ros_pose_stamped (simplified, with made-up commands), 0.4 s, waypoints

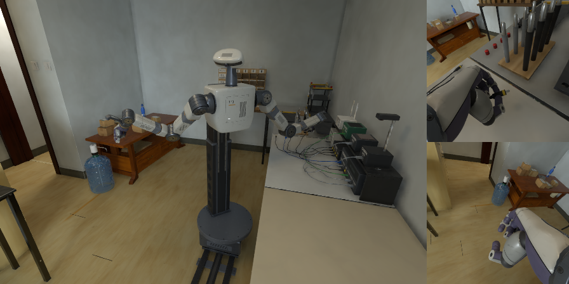R -190 -692 197, 4 -33 -94, -99 -13 0, 11, tips 17 28 106, 17 66 108, 7 43 74, -10 40 66, -21 39 59. L -18 828 76, -12 40 -91, 96 29 0, 0, tips 18 -36 106, 19 -56 108, 7 -45 62, -10 -42 56, -22 -42 50. Base. Camera 1206 -669 719, -83 39 -39, 43 90 -1
right_pose: {position: {x: -0.1901, y: -0.6922, z: 0.1971}, orientation: {x: 0.741, y: -0.650, z: 0.127, w: 0.111}}
right_gripper: {position: 0.0113}
right_thumb: {thumb_x: 0.0173, thumb_y: 0.0281, thumb_z: 0.1061}
right_index: {index_x: 0.0173, index_y: 0.0656, index_z: 0.1081}
right_middle: {middle_x: 0.0066, middle_y: 0.0432, middle_z: 0.0739}
right_ring: {ring_x: -0.0103, ring_y: 0.0404, ring_z: 0.0661}
right_little: {little_x: -0.0212, little_y: 0.0393, little_z: 0.0592}
left_pose: {position: {x: -0.0177, y: 0.8285, z: 0.0759}, orientation: {x: -0.583, y: -0.783, z: -0.129, w: 0.174}}
left_gripper: {position: 0.0000}
left_thumb: {thumb_x: 0.0177, thumb_y: -0.0356, thumb_z: 0.1062}
left_index: {index_x: 0.0188, index_y: -0.0558, index_z: 0.1079}
left_middle: {middle_x: 0.0068, middle_y: -0.0447, middle_z: 0.0625}
left_ring: {ring_x: -0.0103, ring_y: -0.0423, ring_z: 0.0557}
left_little: {little_x: -0.0219, little_y: -0.0417, little_z: 0.0504}
base: {forward: 0.0000, left: 0.0000, turn_left: 0.000}

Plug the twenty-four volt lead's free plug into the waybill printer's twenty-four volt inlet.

right_pose: {position: {x: -0.1901, y: -0.6922, z: 0.1971}, orientation: {x: 0.740, y: -0.651, z: 0.127, w: 0.111}}
right_gripper: {position: 0.0116}
right_thumb: {thumb_x: 0.0174, thumb_y: 0.0277, thumb_z: 0.1062}
right_index: {index_x: 0.0176, index_y: 0.0661, index_z: 0.1083}
right_middle: {middle_x: 0.0066, middle_y: 0.0432, middle_z: 0.0740}
right_ring: {ring_x: -0.0103, ring_y: 0.0405, ring_z: 0.0656}
right_little: {little_x: -0.0209, little_y: 0.0393, little_z: 0.0591}
left_pose: {position: {x: 0.0134, y: 0.8529, z: 0.0802}, orientation: {x: -0.749, y: -0.632, z: -0.151, w: 0.128}}
left_gripper: {position: 0.0001}
left_thumb: {thumb_x: 0.0192, thumb_y: -0.0502, thumb_z: 0.0977}
left_index: {index_x: 0.0215, index_y: -0.0400, index_z: 0.0978}
left_middle: {middle_x: 0.0069, middle_y: -0.0448, middle_z: 0.0625}
left_ring: {ring_x: -0.0105, ring_y: -0.0426, ring_z: 0.0556}
left_little: {little_x: -0.0213, little_y: -0.0412, little_z: 0.0509}
